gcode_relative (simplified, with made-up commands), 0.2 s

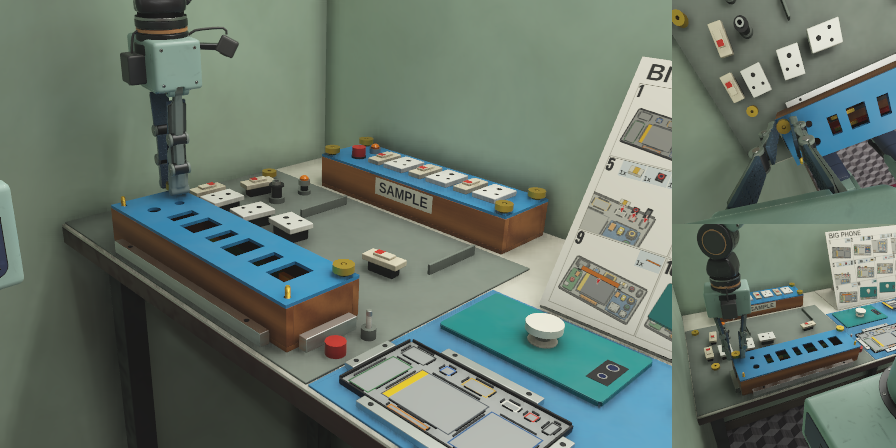R 408 202 881, 1 0 -100, -16 -99 -1, 21. Base. Camera -69 -619 1200, 64 67 -38, 73 -68 2

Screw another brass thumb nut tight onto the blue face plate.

G91 G1 X-0.1 Y-0.8 Z-0.1 A0.0 B0.1 C-25.8 S14.0
